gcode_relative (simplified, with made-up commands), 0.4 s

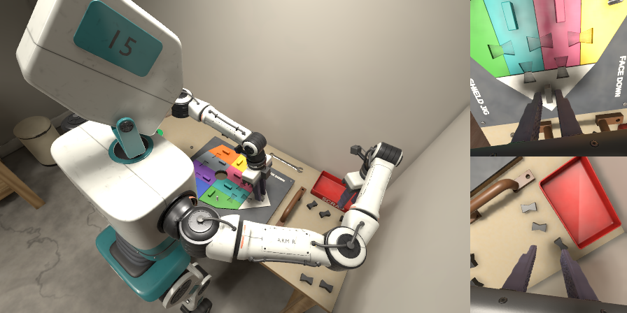R 517 -489 137, 0 0 -100, 79 -62 0, 44. L 387 -213 58, 1 -23 -97, 100 6 0, 24. Base. Camera -92 -421 882, 52 38 -76, 63 -78 5

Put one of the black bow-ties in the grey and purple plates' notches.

T2 G91 G1 X57.7 Y71.0 Z26.7 A0.7 B0.1 C19.1 S50.1
